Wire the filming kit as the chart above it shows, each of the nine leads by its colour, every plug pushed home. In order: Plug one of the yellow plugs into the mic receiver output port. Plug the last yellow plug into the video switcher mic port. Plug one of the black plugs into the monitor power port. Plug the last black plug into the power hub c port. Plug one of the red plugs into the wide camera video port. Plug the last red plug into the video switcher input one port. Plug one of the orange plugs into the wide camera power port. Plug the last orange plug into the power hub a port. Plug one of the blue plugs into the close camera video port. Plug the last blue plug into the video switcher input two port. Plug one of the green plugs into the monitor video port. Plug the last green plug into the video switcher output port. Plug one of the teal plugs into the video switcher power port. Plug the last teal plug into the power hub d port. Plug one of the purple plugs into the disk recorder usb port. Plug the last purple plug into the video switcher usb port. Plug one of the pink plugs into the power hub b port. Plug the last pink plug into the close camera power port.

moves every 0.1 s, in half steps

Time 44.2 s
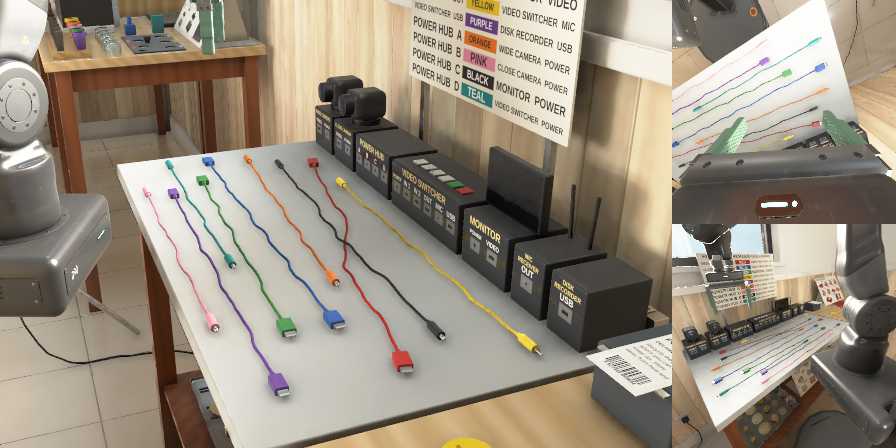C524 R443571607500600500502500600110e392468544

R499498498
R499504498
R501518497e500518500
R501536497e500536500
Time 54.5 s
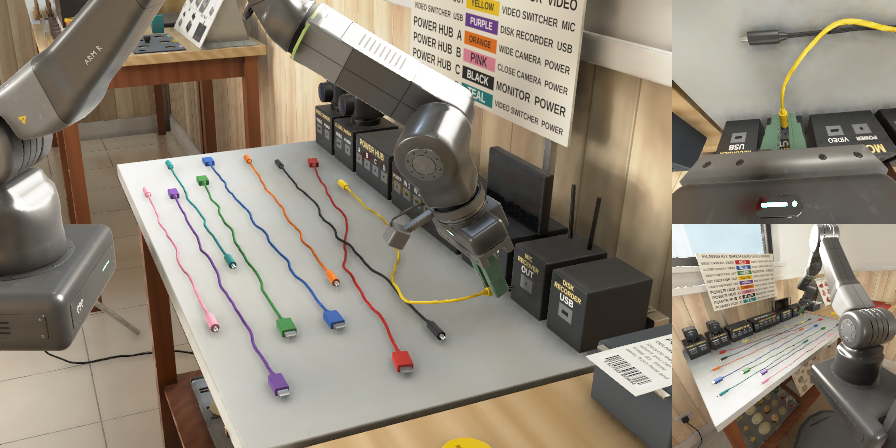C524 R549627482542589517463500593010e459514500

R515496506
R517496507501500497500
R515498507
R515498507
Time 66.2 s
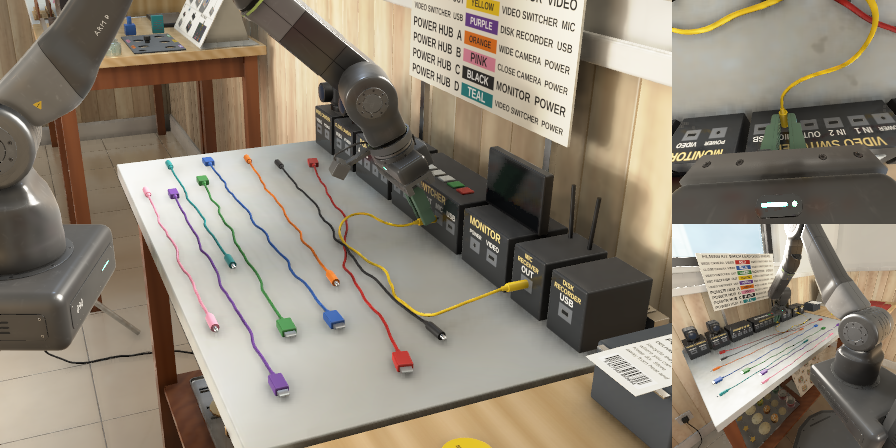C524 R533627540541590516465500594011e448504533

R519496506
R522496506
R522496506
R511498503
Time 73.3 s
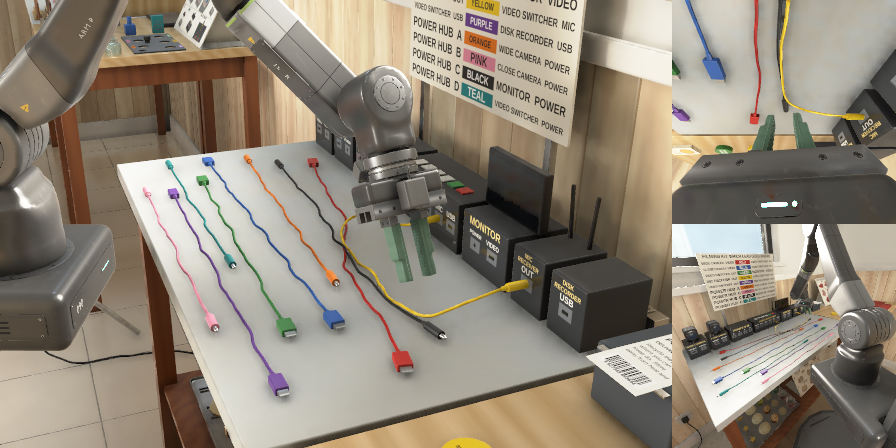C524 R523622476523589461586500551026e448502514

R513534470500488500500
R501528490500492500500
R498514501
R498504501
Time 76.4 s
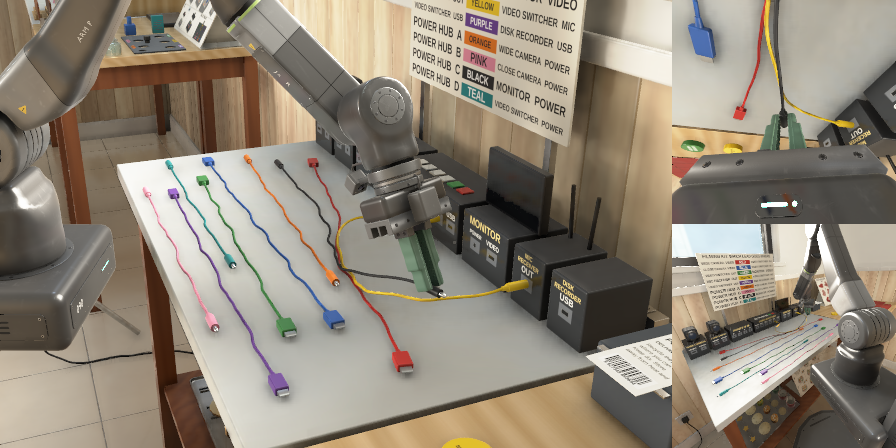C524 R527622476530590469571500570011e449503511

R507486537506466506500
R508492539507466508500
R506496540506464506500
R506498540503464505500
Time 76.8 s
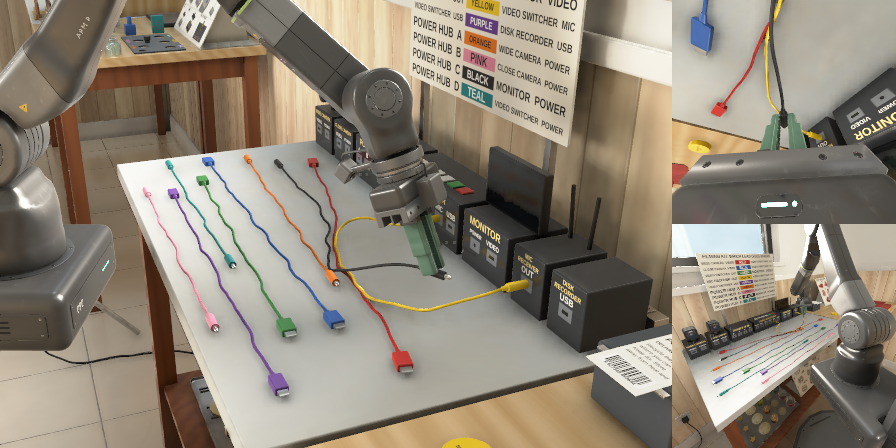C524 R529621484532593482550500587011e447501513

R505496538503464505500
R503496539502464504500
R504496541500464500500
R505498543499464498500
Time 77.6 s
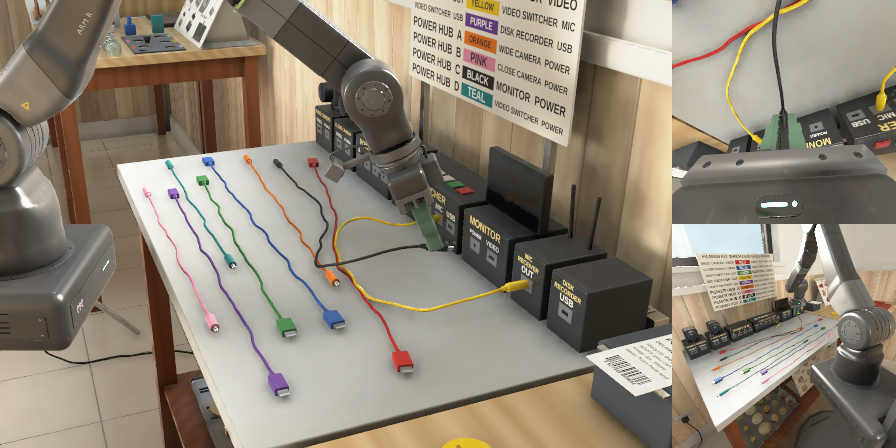C524 R531620502540592501498500600011e445500517

R508500539500464491500
R512506539502466492500
R518516533503468494500
R524522528502470495500
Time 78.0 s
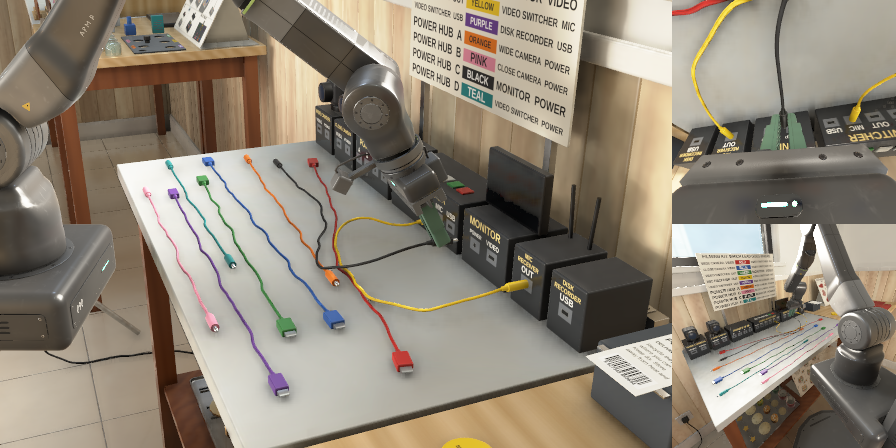C524 R535623510543589513472500596011e447501517

R524524519501478497500
R518520513500486500500
R510512506
hold
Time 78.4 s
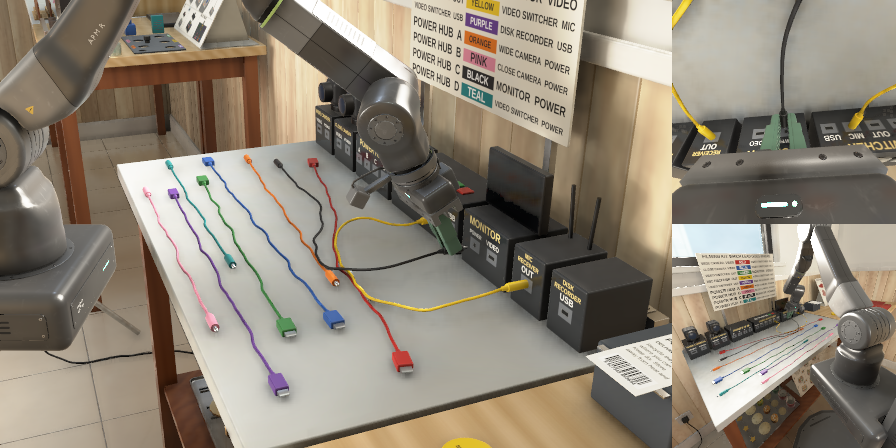C524 R539626512542589516464500593011e452505517

hold
hold
R505498504500498500500
R511498508
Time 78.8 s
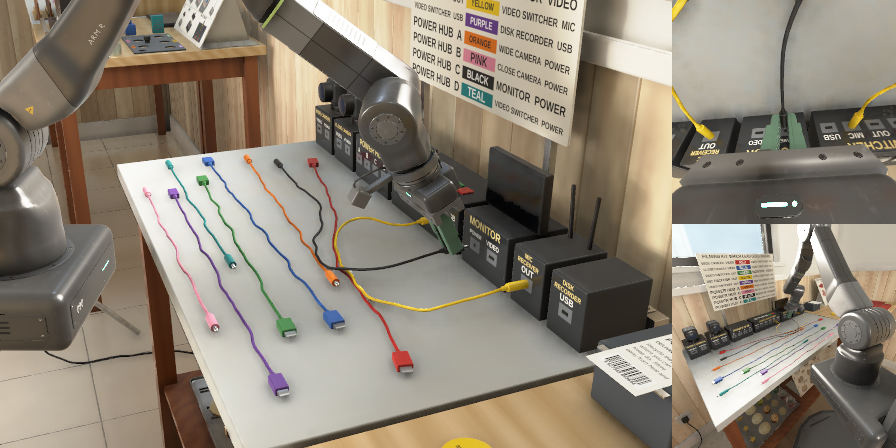C524 R540626513542589517463500593011e452506517

R515498507500498500500
R515498506
R515498506
R515498506
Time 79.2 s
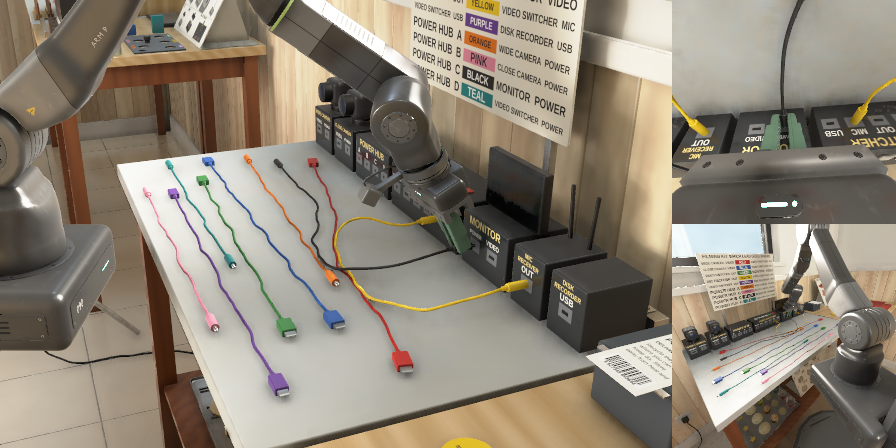C524 R542626514541590517462500593011e454507518

R517498507
R520498507
hold
hold
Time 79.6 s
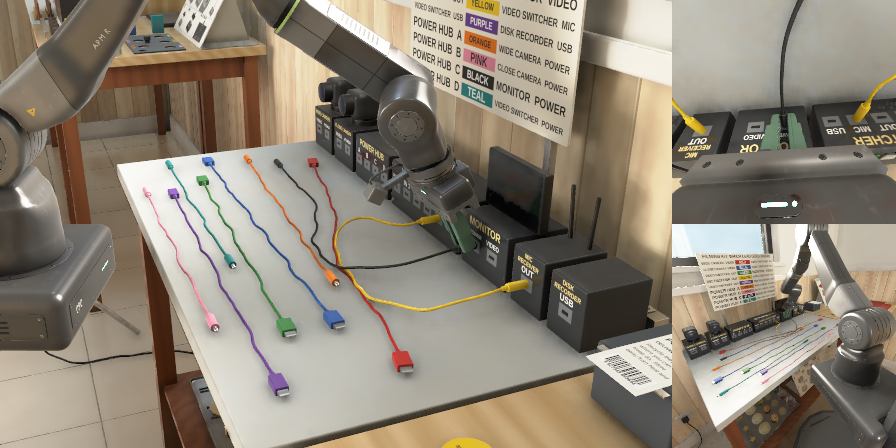C524 R544627515540590517463499593011e455509518

R501496502
R495496498
hold
R495496498
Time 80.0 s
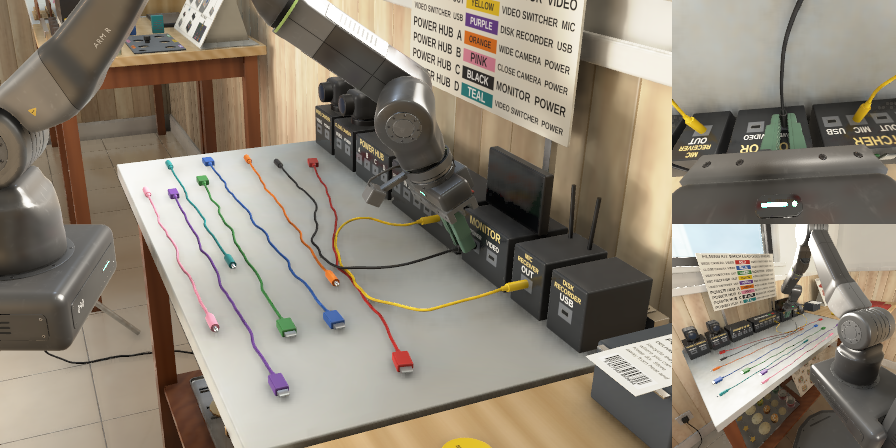C524 R544627515542589517463500593011e455508518

hold
hold
R496496500500500500510
hold
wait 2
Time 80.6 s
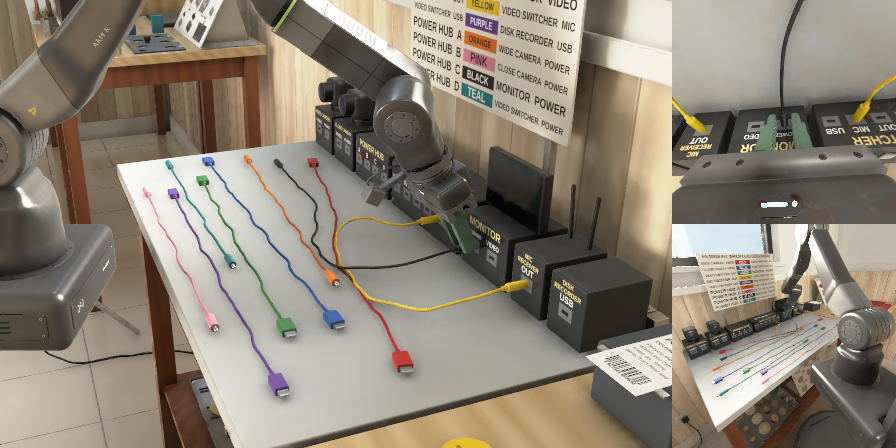C524 R544626515542589517463500593021e454508518

R495492498
R488480495
R476466502500496500500
R462456518500492500500
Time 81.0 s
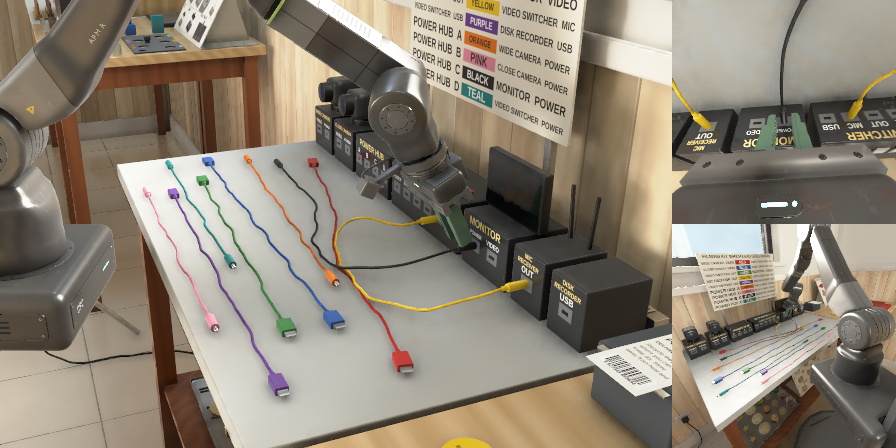C524 R541622514542589517462500592021e451505518

R453462544500484500500
R448482572500476500500
R446496589500472500500
R444500594500470500500
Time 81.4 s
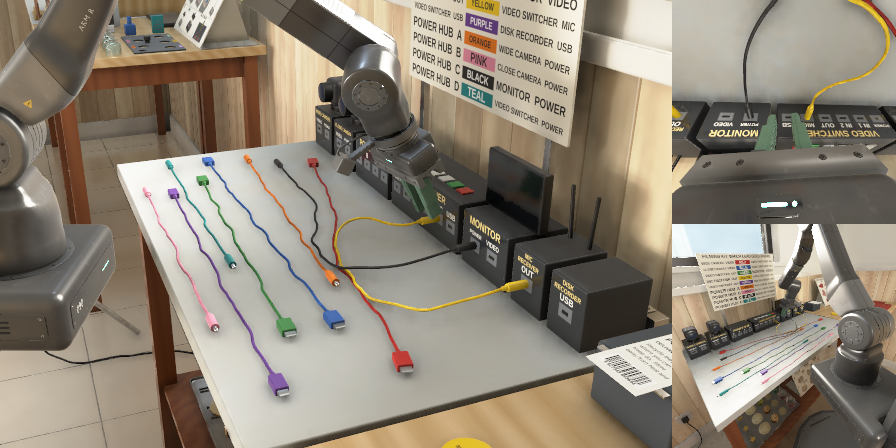C524 R530617528539589524447500585021e443498523

R444500594500470500500
R444500594500470500500
R443500592503470501500
R443498592503470501500
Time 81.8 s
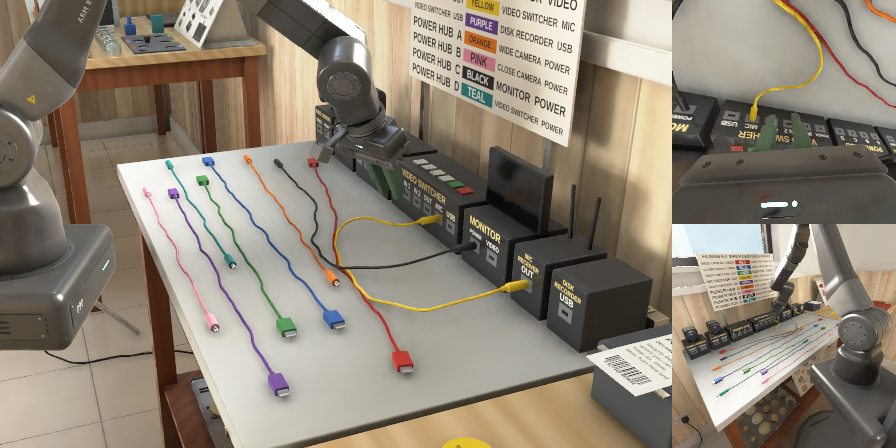C524 R518618549532589532429500571021e437495530

R445498591500468500500
R443500592500468500500
R443500592500470500500
R442500591501470502500
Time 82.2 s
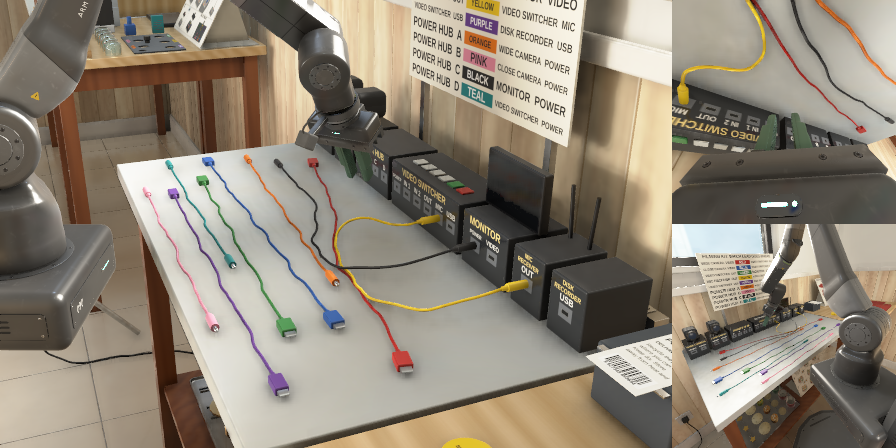C524 R506618570524589538415501552021e432494538

R444500590501470502500
R445498591502470499500
R443498592502470499500
R442498591501470502500
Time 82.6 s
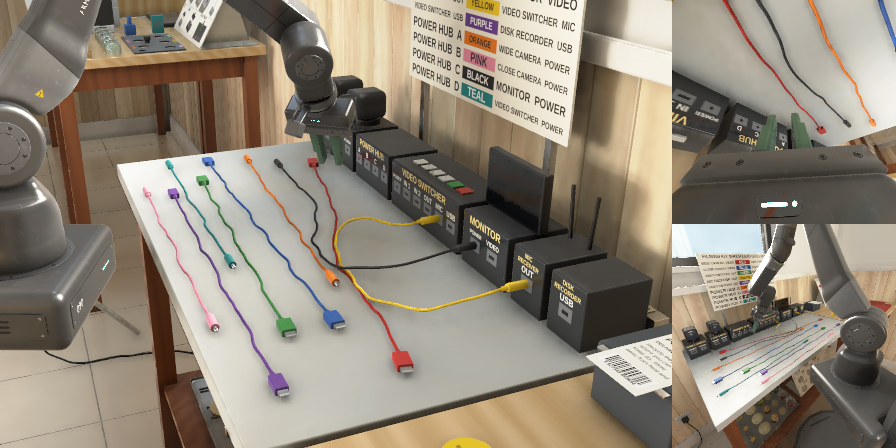C524 R493618590515589543405501531021e428494547

R444500590501470502500
R444500590502470499500
R443498588502470499500
R443498588500470500500
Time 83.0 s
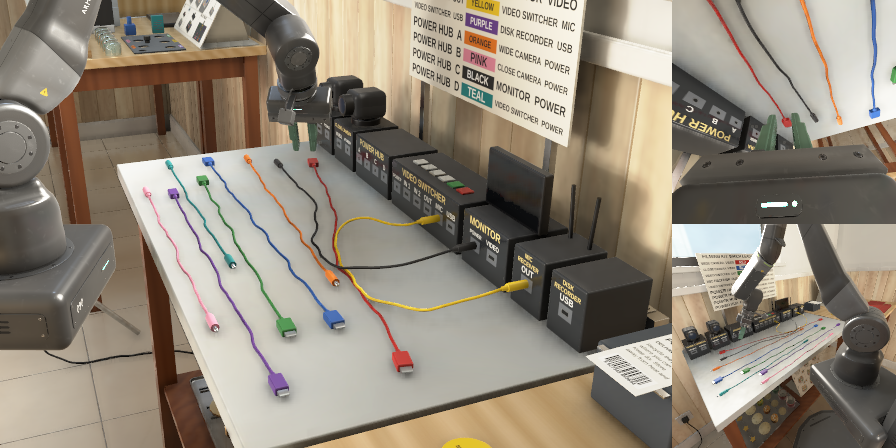C524 R481619611504589545400500509021e424495556

R448500583500470500500
R453504573501468502500
R464506551501466502500
R479508528502466499500
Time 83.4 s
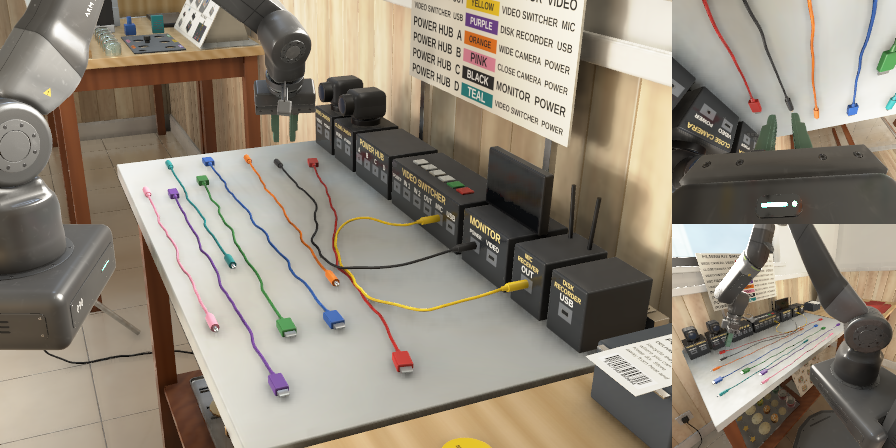C524 R471620627493589544401500484021e423499564

R490510510502472499500
R495508503501480502500
R497502499501488502500
R499500498
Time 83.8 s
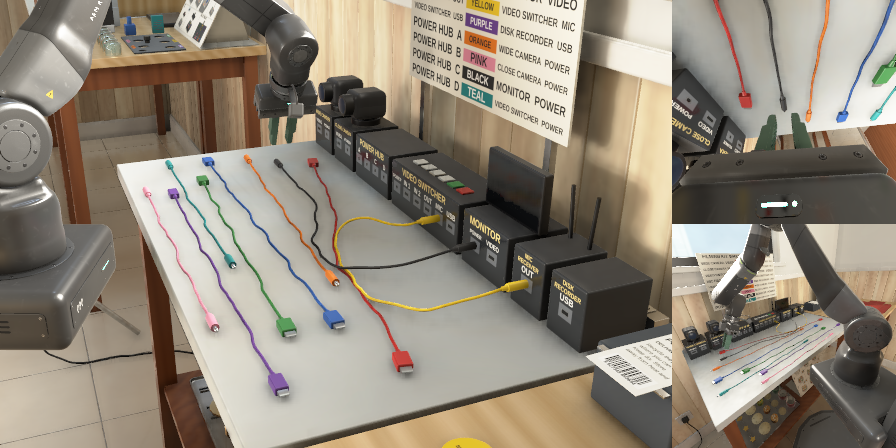C524 R470622628485589543405500468021e425501566

hold
hold
hold
R496508502
R494518510499498498500
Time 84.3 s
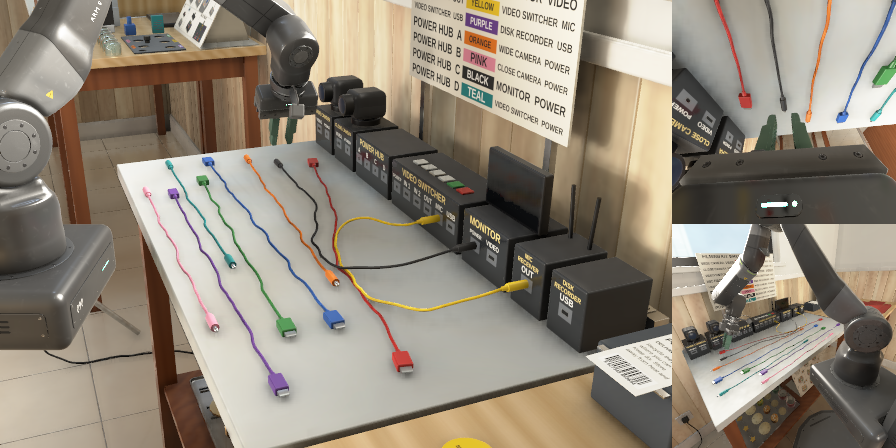C524 R469622629485589543405500468021e425502567

R493534520
R492544523502496499500
R493542517
R496532509
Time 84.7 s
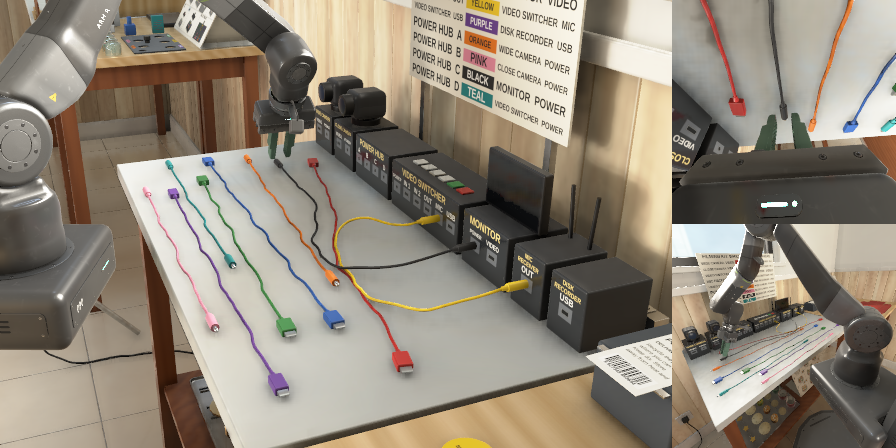C524 R468631633485589543406500465021e428507572

R496524505500500500500
R496518502
hold
R499500498
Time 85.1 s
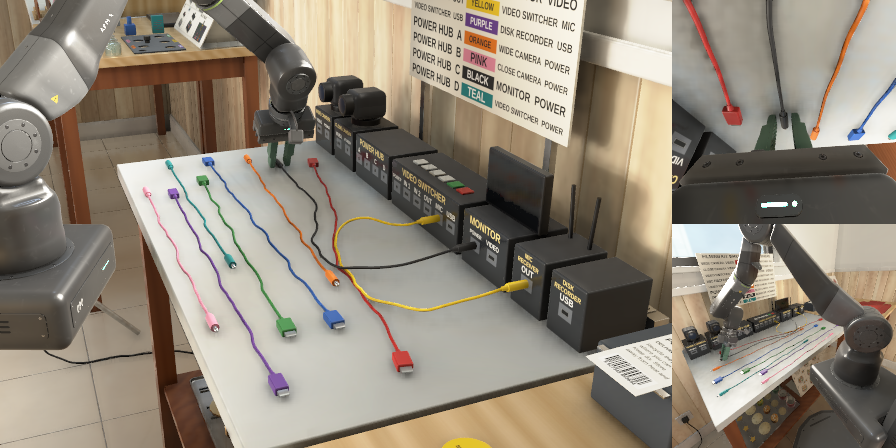C524 R468635634485589543406500465021e429510575

hold
hold
R499498498500500500479
hold
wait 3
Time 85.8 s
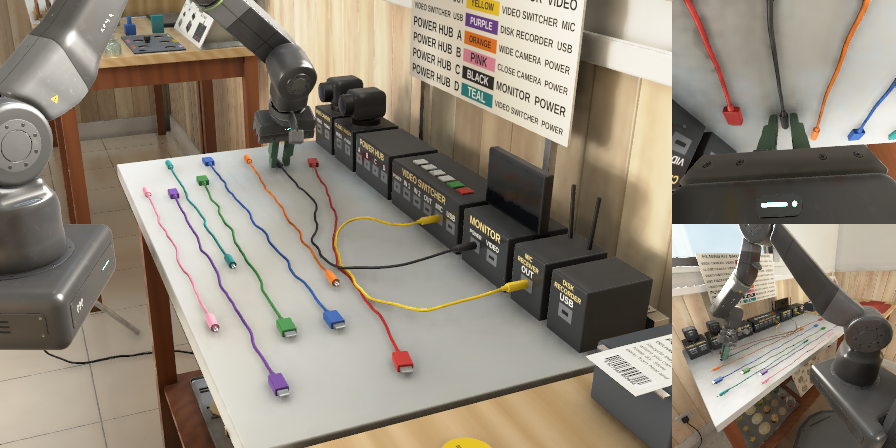C524 R468635634484589543406500466011e429510575

hold
R498496496
R500484496500504500500
R503468494500510500500
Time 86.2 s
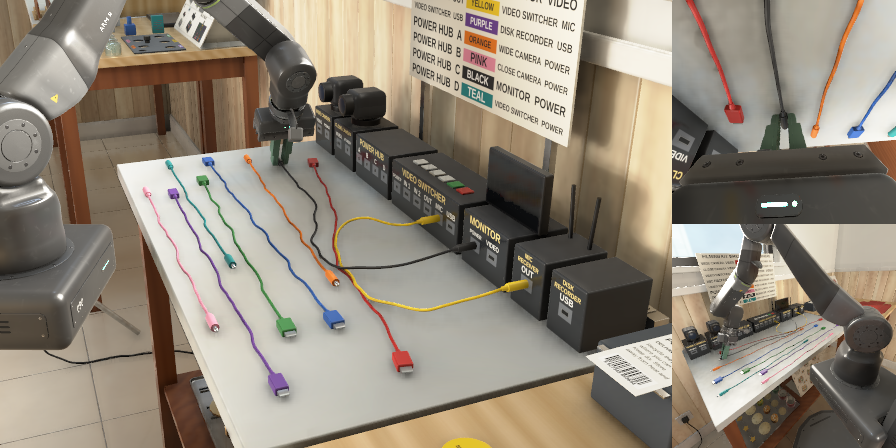C524 R468633634485589543405500468011e429509574

R510448485500518500500
R514436476500526500500
R520448471500532500500
R525470466500534500500
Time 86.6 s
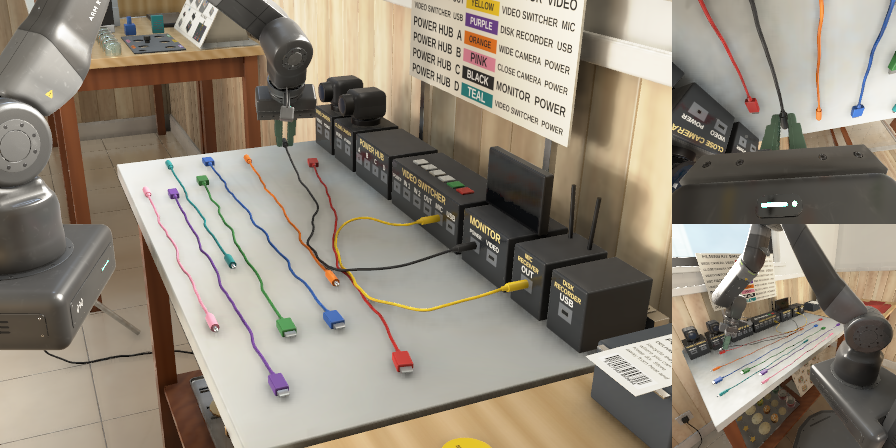C524 R472622629495589545401500488011e424501567

R526486465500536500500
R528494464500536500500
R527496462499536498500
R527496462499536498500
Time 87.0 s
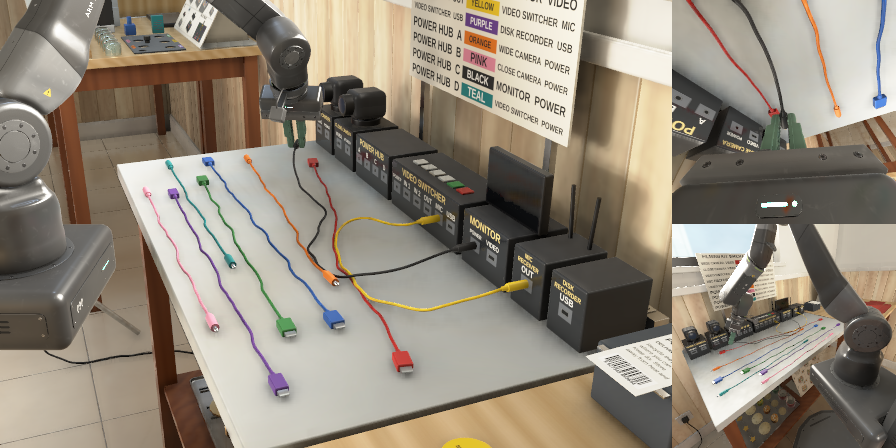C524 R479621621507589545401500516011e423498562

R527496462500536500500
R527496462500534500500
R527496462501534497500
R526498461499536498500
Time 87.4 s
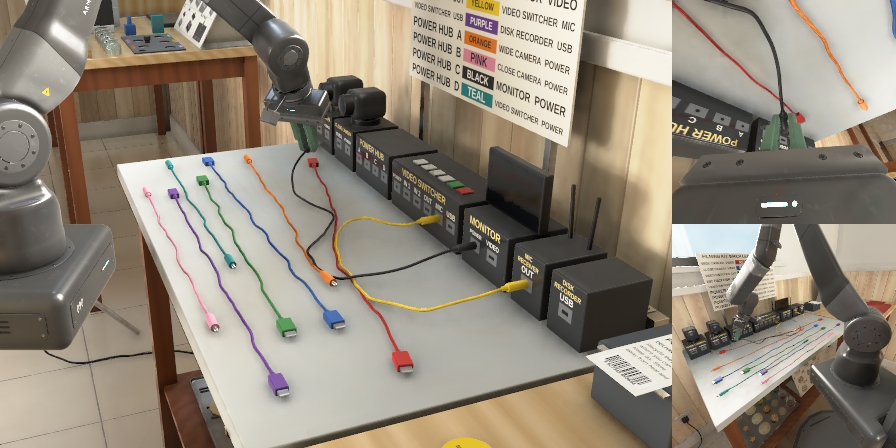C524 R485621613519589541409500542011e423496559

R526498461500536500500
R527496462500536500500
R527496462500536500500
R526498461499536498500
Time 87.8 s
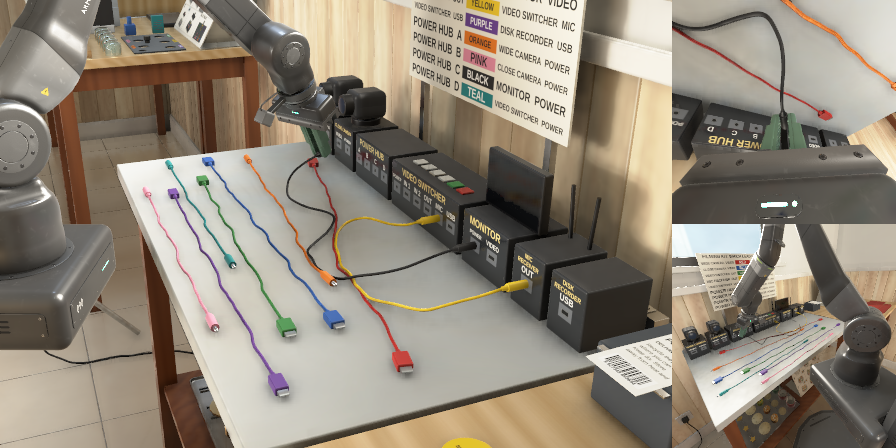C524 R492620605529589535424500565011e423495558

R526496461499536498500
R526496461500536500500
R530500463502536499500
R530508468500536500500
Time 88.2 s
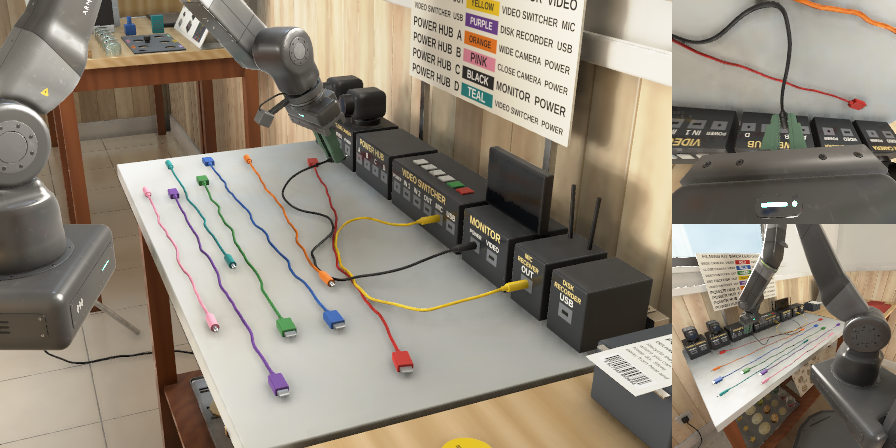C524 R498621597537589525444500583011e424496557

R534516479500534500500
R535524490501530497500
R531526499501522497500
R523520504500516500500
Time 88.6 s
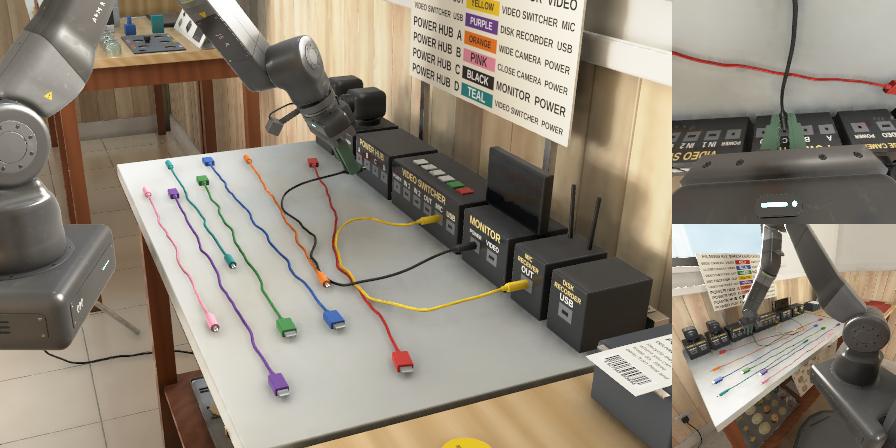C524 R505626595542589517462500592011e430501560

R512510500
R502502499
hold
hold
R504496500502500499500
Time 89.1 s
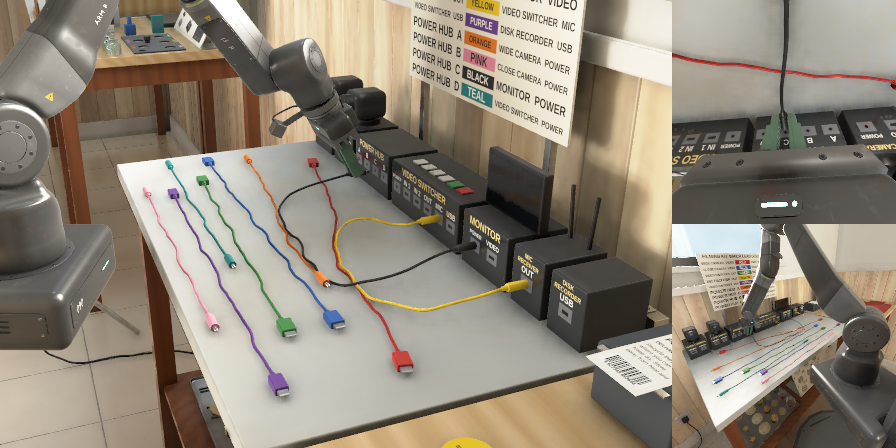C524 R506627596542589516464500593011e431502561

R511496503
R514496504
R514496504
R514498504
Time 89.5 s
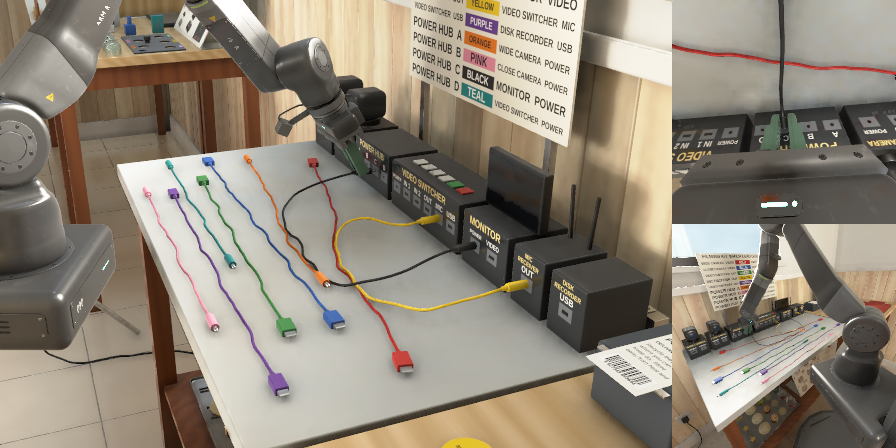C524 R509627597542589517464500593011e433503562

R516498505
R517498507
R520498507
hold
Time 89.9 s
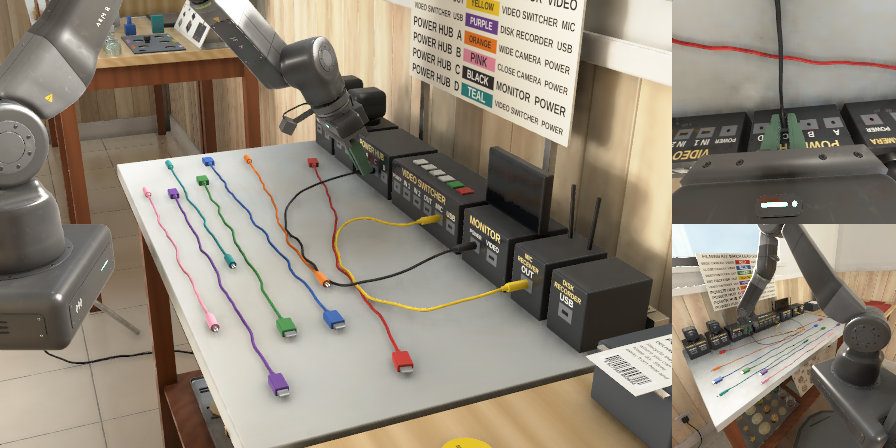C524 R511627597542589516464500593011e434504562

hold
R503496501
R496496497
R495496496
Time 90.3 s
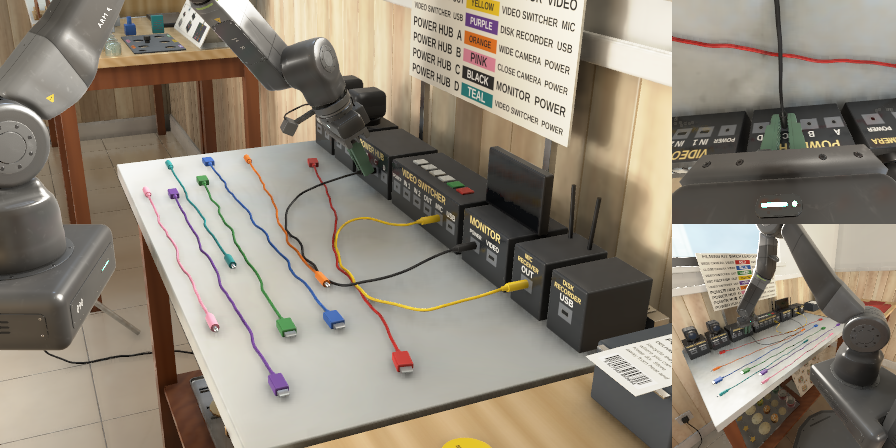C524 R511627597542589517464500593011e433504562

hold
R496496497
hold
R496496497500502500518
hold
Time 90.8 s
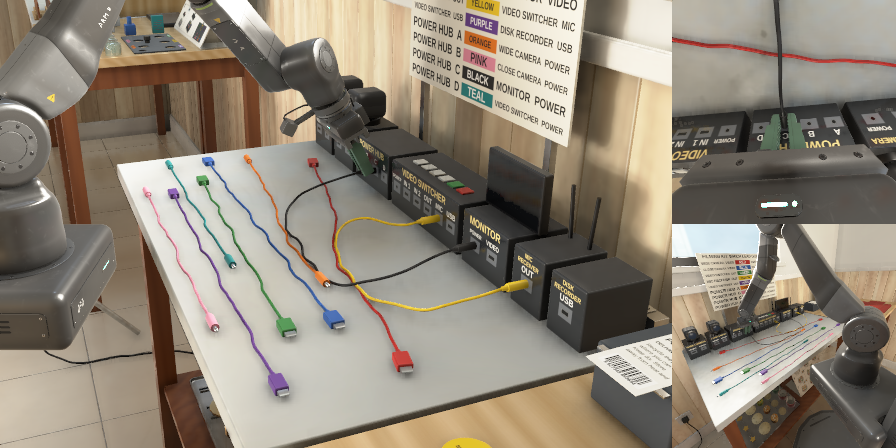C524 R511627597543589517464500593011e433504562

hold
hold
R496496497
R491486496
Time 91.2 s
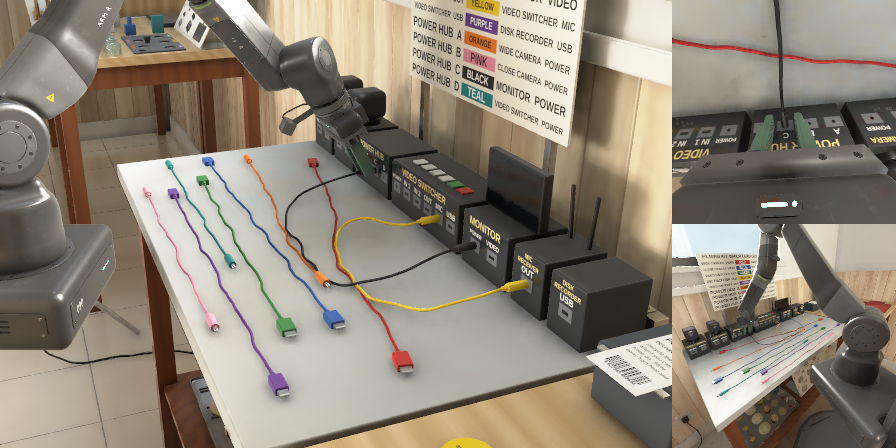C524 R511626597543589516464500593029e433504562

R484472495500498500500
R473460501500490500500
R466458512500482500500
R465472524500474500500
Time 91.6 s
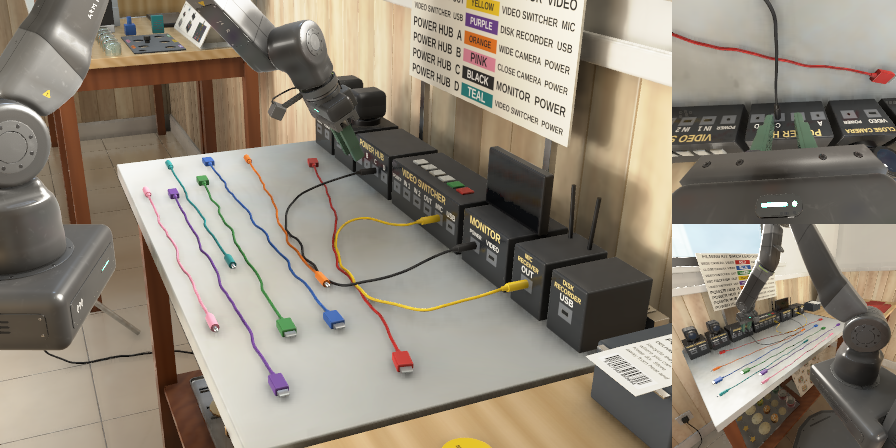C524 R505618599541589521455500589029e427498559

R466490534500468500500
R469498540500464500500
R471498539500464500500
R471498539500464500500
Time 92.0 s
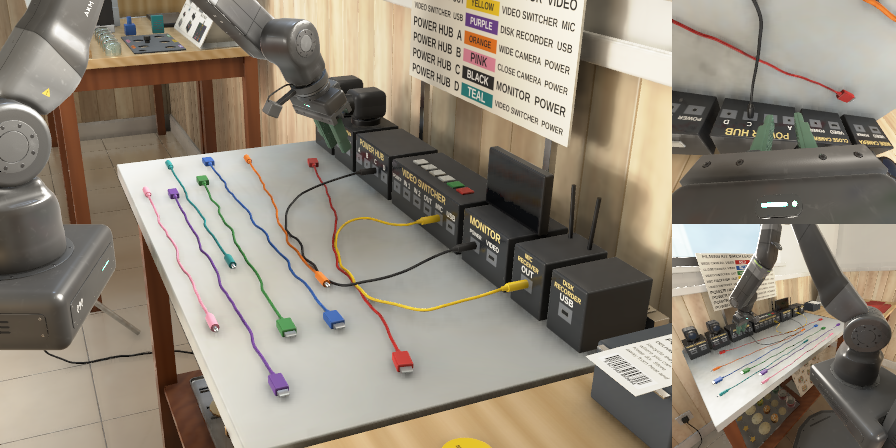C524 R498618608534589530433500574029e424497560

R469500540500464500500
R467500539500464500500
R468500538500464500500
R468498538500464500500
